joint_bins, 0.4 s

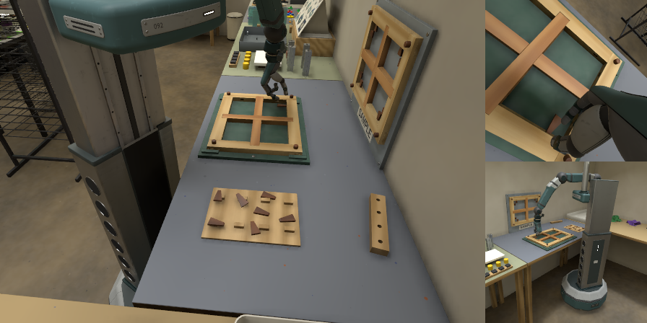R joints -90 83 66 27 -112, 98 571 866, 56 28 -78, -74 -25 -62, 13, tips 15 27 124, 15 66 125, 6 43 74. Torso joints 900. Base. Camera 586 -389 1366, -45 65 -62, 82 58 1

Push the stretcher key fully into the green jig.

128 131 119 145 104 35 128 128 128 128 128 128 128 128 128 128 128 128 128
